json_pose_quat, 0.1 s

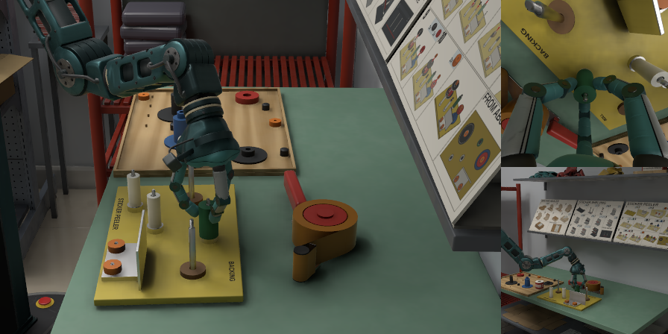R 575 -199 75, 0 0 -100, -74 67 0, 26, tips 0 -21 152, 19 11 152, -18 10 152. Base. Camera 1012 -1202 688, -31 84 -44, 94 35 1
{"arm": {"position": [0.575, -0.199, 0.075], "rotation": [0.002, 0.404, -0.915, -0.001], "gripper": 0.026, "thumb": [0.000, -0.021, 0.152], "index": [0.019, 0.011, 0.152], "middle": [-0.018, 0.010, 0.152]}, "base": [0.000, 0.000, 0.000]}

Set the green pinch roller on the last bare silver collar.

{"arm": {"rotation": [0.001, 0.404, -0.915, 0.000], "gripper": 0.008, "thumb": [0.000, -0.015, 0.150], "index": [0.013, 0.007, 0.149], "middle": [-0.012, 0.006, 0.149]}}
